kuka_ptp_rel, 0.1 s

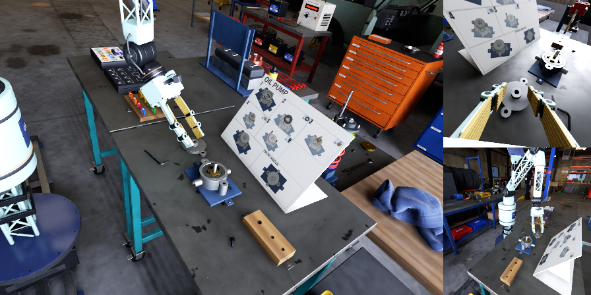R joints 22 42 135 41 -41 -3, 643 -401 44, 34 -60 -73, -87 -49 0, 63. Torso joints 157. Base. Camera 197 -1081 631, 53 60 -61, 81 -56 16

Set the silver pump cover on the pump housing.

; hold
